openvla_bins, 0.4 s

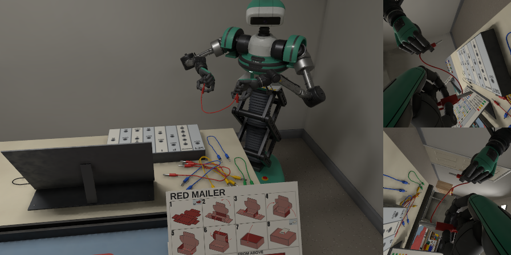R 57 -191 1738, -41 77 -49, 88 21 -42, 1, tips 17 34 106, 22 56 108, 6 45 63, -10 42 56, -22 41 51. L 220 -137 1642, -55 73 -42, 79 30 -53, 2, tips 18 -34 106, 19 -57 108, 6 -45 62, -10 -44 55, -22 -42 50. Base. Camera 924, 0 -88 -48

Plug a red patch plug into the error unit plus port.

128 128 128 128 128 128 0 128 128 128 128 128 128 128 128 128 128 128 128 128 128 128 128 128 128 128 128 128 0 128 128 128 128 128 128 128 128 128 128 128 128 128 128 128 164 45 158
